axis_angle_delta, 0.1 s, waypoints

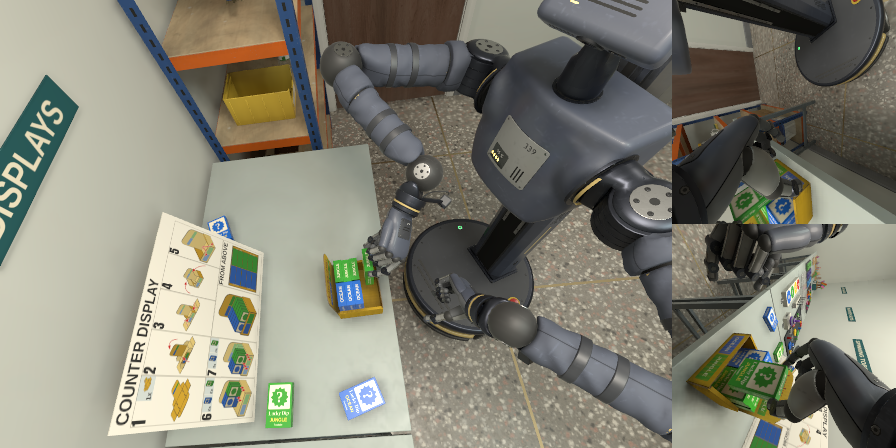R 482 47 158, 68 -20 -71, 28 96 0, 34, tips 16 13 124, 15 80 125, 6 45 63, -10 42 56, -22 42 51. L 384 178 70, 64 -29 -71, 69 63 36, 43, tips 15 -7 124, 15 -86 126, 6 -43 74, -10 -40 66, -22 -39 59. Base. Camera 595 310 829, -10 -49 -87, -92 37 -11

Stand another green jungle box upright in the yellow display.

right position: 0.1 -0.1 -0.5; rotation: 0.54 0.63 -0.55 0.3; gripper: 2.0; thumb: 0.0 0.9 -0.1; index: 0.1 -0.8 0.0; middle: 0.0 0.0 0.0; ring: 0.0 0.0 0.0; little: 0.1 -0.1 0.0
left position: 0.1 -0.1 0.0; rotation: -0.09 -0.99 0.06 0.1; gripper: 4.3; thumb: 0.0 0.0 0.0; index: 0.0 -0.1 0.0; middle: 0.0 0.0 0.0; ring: 0.0 0.0 -0.1; little: 0.0 0.0 0.0
base: 0.0 0.0 0.0
